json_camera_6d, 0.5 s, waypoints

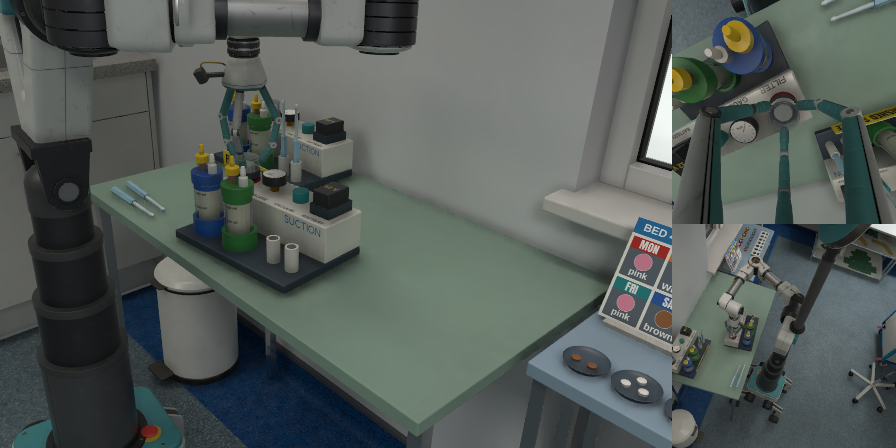R -175 -128 1300, -3 90 43, 15 -43 89, 43, tips 0 -28 199, 24 13 199, -24 15 199. Base. Camera 1394, 3 -90 -44
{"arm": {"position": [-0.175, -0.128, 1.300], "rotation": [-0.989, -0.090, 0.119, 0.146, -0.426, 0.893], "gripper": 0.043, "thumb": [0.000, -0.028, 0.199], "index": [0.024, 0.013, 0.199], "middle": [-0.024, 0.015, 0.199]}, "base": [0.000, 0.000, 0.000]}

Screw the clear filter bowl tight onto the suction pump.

{"arm": {"position": [-0.175, -0.127, 1.299], "rotation": [-0.147, -0.436, 0.888, 0.989, -0.033, 0.147], "gripper": 0.028, "thumb": [0.000, -0.013, 0.195], "index": [0.002, 0.003, 0.192], "middle": [-0.005, 0.003, 0.193]}, "base": [0.000, 0.000, 0.000]}
